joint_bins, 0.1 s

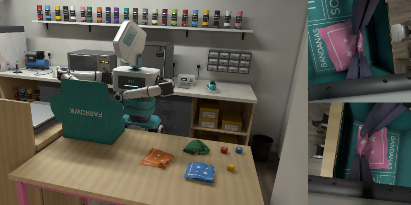R joints 104 59 -117 140 -106 53 -10, 336 -128 27, 18 35 -92, 98 3 21, 4. L joints 100 14 -105 108 -79 62 1, 340 -48 33, -9 -22 -97, -99 -2 10, 4. Torso joints 328. Base. Camera 1747 619 747, -91 -25 -32, -28 96 4

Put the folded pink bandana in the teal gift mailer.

128 125 129 128 127 130 133 36 128 127 127 128 128 128 128 37 128 128 128 128
